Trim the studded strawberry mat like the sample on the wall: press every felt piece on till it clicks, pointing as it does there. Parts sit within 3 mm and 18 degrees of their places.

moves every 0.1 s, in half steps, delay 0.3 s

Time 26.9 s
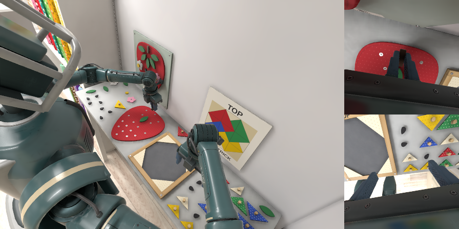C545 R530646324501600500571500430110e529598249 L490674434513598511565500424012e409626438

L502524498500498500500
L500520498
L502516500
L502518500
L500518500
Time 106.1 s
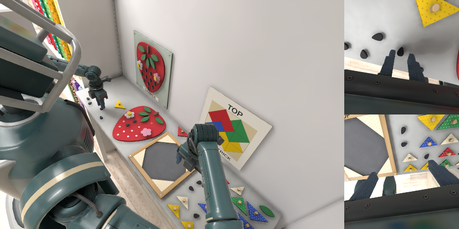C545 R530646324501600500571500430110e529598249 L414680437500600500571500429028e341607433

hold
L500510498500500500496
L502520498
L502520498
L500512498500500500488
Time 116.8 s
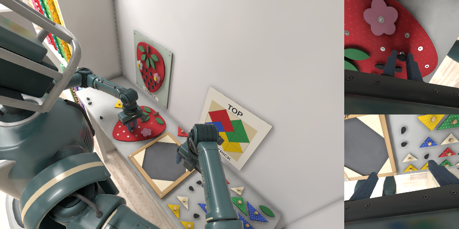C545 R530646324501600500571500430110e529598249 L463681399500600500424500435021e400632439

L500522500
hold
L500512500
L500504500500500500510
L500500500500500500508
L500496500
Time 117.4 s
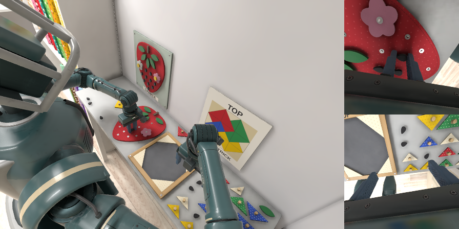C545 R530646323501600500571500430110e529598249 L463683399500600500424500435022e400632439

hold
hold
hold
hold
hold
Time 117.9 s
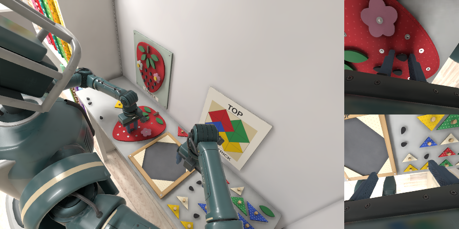C545 R530646324501600500571500430110e529598249 L463683399500600500424500435031e400632439

L500488500
L496474500
L479458509498502498500
L456452519496506497500
L427462533493508495500
L404478542491508495497
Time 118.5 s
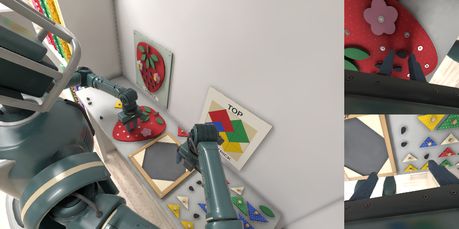C545 R530646324501600500571500430110e529598249 L462679399500600500424500435031e400631439

L391492547491510495500
L389500548491510493500
L391510547489510493500
L395518545489510495500
L414530539492508497500
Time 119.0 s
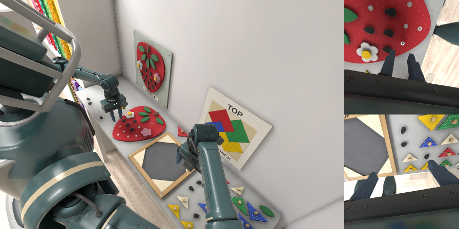C545 R530646324500600500571500430110e529598249 L441672409505600493420500441028e373622443

L437538528496506497500
L466538516498504498500
L483530508
L496516502
hold
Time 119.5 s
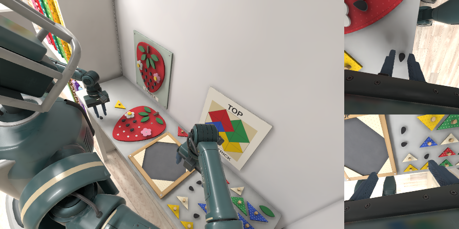C545 R530646324500600500571500430110e529598249 L419679418509599486416500446028e342607434

hold
hold
L502502498500500500497
L505506495
L504512498
L502516500
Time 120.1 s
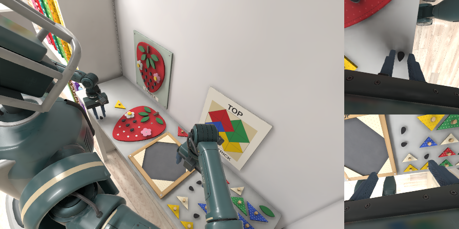C545 R530646324501600500571500430110e529598249 L418682418509599485415500447028e341607433

L500514500
L500510500500500500488
hold
L500502500
hold
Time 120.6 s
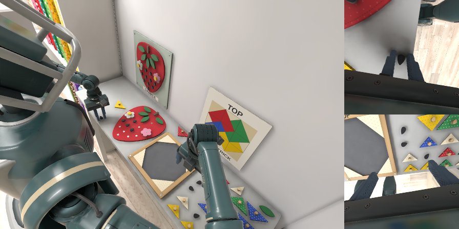C545 R530646324501600500571500430110e529598249 L418685418509598485415500447025e342608434

L500500500500500500497
L500490500
L502476498500502500500
L509458491500512500500
L518448480500526500500
L528452468498544500500
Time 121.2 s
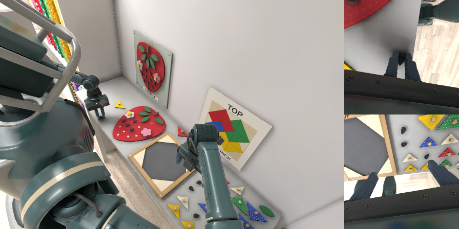C545 R530646324501600500571500430110e529598249 L418684418509598485415500447015e342608434

L538466461498556500500
L541480459500562500500
L541490457500562500500e578538527
L539496459500560502500e581532524
L539498459500560502500
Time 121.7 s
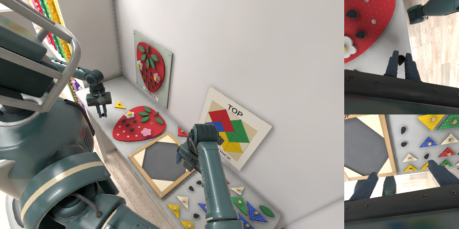C545 R530646324501600500571500430110e529598249 L425673411504598483402500479015e348612437

L541500459500562500500
L541502459498562500500
L541502459500560500500
L539502459500558500500
L534502466500552500500
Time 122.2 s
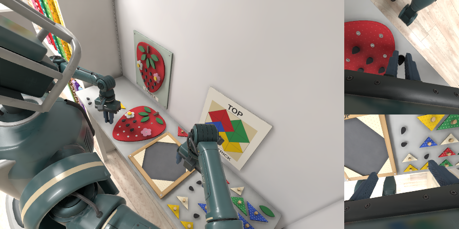C545 R530646324501600500571499430110e529598249 L435672400494598484406500534015e370621443

L529504472500542500500
L520506481500528500500
L513506488500518498500
hold
hold
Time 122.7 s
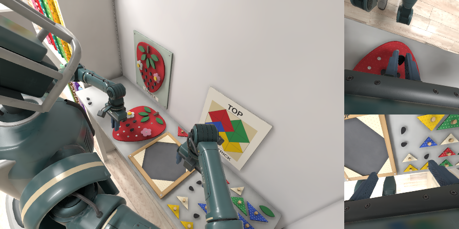C545 R530646324501600500571500430110e529598249 L444673391487598488431500572015e390626442

L500500500
hold
L500502500500500500493
L498518498500496500493
L496534497500492502493
L496538497
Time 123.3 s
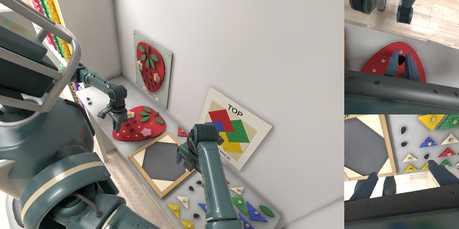C545 R530646324501600500571500430110e529598249 L445674390487599489435500576015e393627442

L500534498500498500500
L500526500
L500522500
L500518502
L500522502
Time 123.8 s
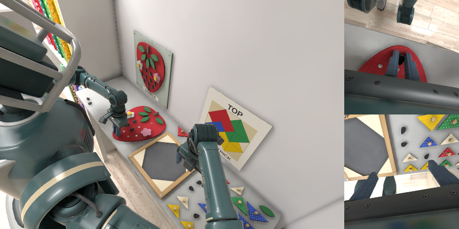C545 R530646324501600500571500430110e529598249 L445681390487598488432500573014e392630441

L498522502
L498520502
L498512502
L498502502500498502510
L500500502500500502508
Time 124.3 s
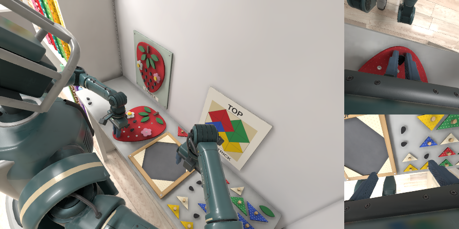C545 R530646323501600500571500430110e529598249 L445682389488599488432500574015e391631440

L500498502500500500500
hold
hold
hold
hold
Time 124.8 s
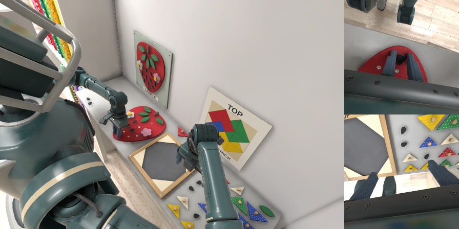C545 R530646324501600500571500430110e529598249 L445682390487598488432500573023e391631440

hold
L500488498
L496474502500498500500
L484458518502488500500
L468454538502474498500
L449464563504456498500
L433480581504444498505
L424494590506438497500
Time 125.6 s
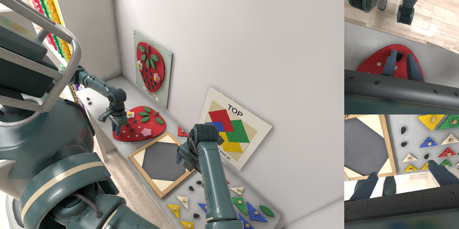C545 R530646324501600500571500430110e529598249 L444677391488599488430500571023e389628441

L420498592506436497500
L422500592508436497500
L422500592508436499500
L423500594508436501500
L423500594506436501500
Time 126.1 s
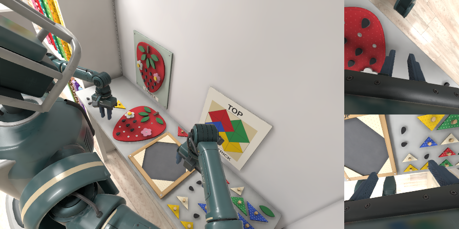C545 R530646324500600500571500430110e529598249 L427672411497599488404500529028e357616440

L422500592506438501500
L420502592506438501500
L420508592506436503500e466468466
L426516587506440503500e479484476
L438530572506450503500
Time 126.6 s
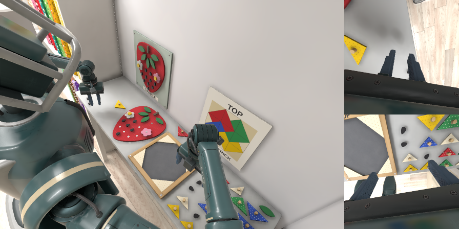C545 R530646324500600500571500430110e529598249 L407672436502600494404500472028e334599428

L454540552504464503500
L475538529502480502500
L492528513
L498516502
hold
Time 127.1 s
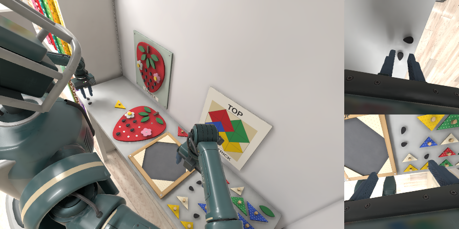C545 R530646324501600500571500430110e529598249 L389678456500600499428500431028e329594423

hold
L500500500
L500502500500498502496
L500510498500494502500
L502518498500490500500
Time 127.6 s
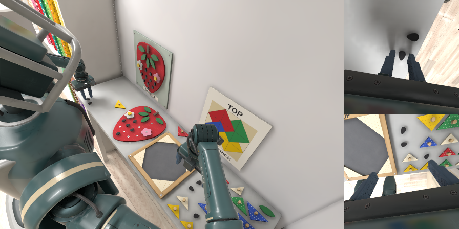C545 R530646324501600500571500430110e529598249 L388682457500600500430500428028e329594424

L500518498
L500512500500498500488
L500506500500500500500
hold
hold
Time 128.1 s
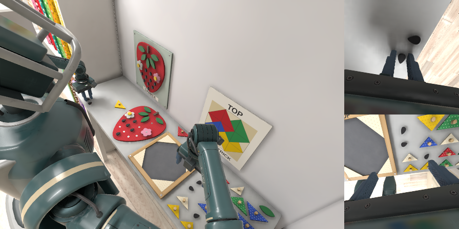C545 R530646324501600500571500430110e529598249 L388685457500600500434500425020e330595425

L500500500
L500490500
L502476498500502500500
L512456486500510500500
L527444475500522500500
L547450456500542500500
L565464440500558500500
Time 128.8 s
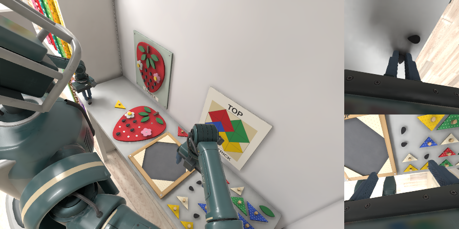C545 R530646324501600500571500430110e529598249 L388683457500600500434500425015e330595424

L574482431500564500500
L576494430498564500500
L576500430498564500500
L574502431500564500500
L574502431500564500500
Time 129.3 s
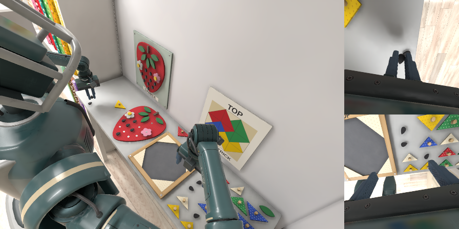C545 R530646324501600500571500430110e529598249 L401672445500600500410500457015e332596426

L574500431500564500500
L578500430500566500500e589552540
L576500430500564500500
L576502428498564500500
L572502431498562500500
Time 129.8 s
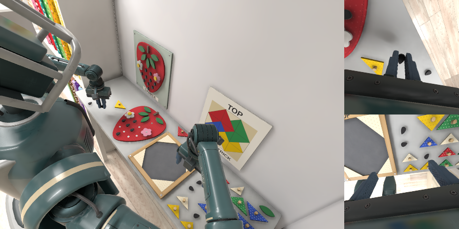C545 R530646324501600500571500430110e529598249 L421672426500600500401500514015e347610437

L564502442500554500500
L551504452500544500500
L534506468500530500500
L522506479500518498500
L511504491500508498500
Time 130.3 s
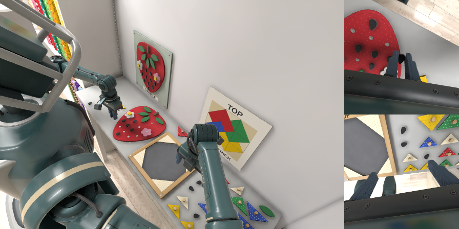C545 R530646324501600500571499430110e529598249 L440673409500600500424500565015e373622443

hold
hold
hold
L498518500500494502490
L498536498500488502500
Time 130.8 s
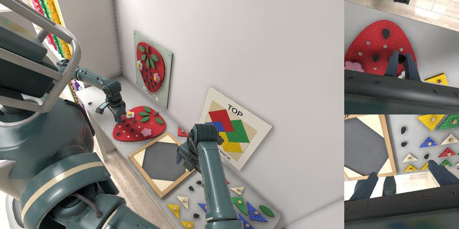C545 R530646324501600500571500430110e529598249 L445674404501600500435500576015e381625443

L500540498500490500500
L500534500
L500526500
L500522500
L500518500
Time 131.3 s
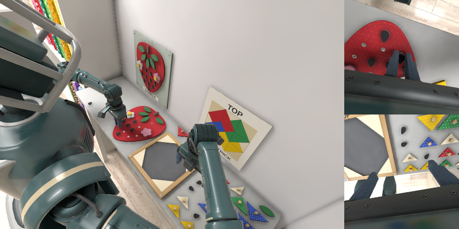C545 R530646324501600500571500430110e529598249 L445680403500600500431500572014e381627442

L500522500
L500522500
L500520500
L500512500
L500504500498500502510
L500500500498500502508
